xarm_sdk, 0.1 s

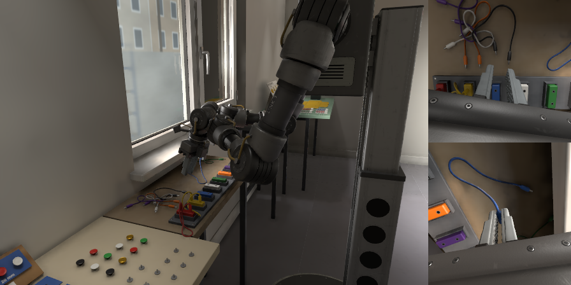R 549 -102 822, 19 1 -98, 98 -8 19, 8. L 501 127 846, 33 3 -95, -22 -97 -10, 22. Base. Camera 19 1018 1235, 37 -89 -27, -92 -38 -2
right.set_servo_cartesian([548.5, -101.6, 822.3, 169.0, -1.3, 85.7])
right.set_gripper_position(63)
left.set_servo_cartesian([501.4, 127.1, 845.9, -173.8, -18.1, -14.7])
left.set_gripper_position(171)
base.move(0.0, 0.0, 0.0)

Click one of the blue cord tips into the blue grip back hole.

right.set_servo_cartesian([546.5, -91.4, 845.6, 164.7, -6.0, 79.1])
right.set_gripper_position(1)
left.set_servo_cartesian([501.2, 127.0, 846.0, -173.8, -18.1, -14.7])
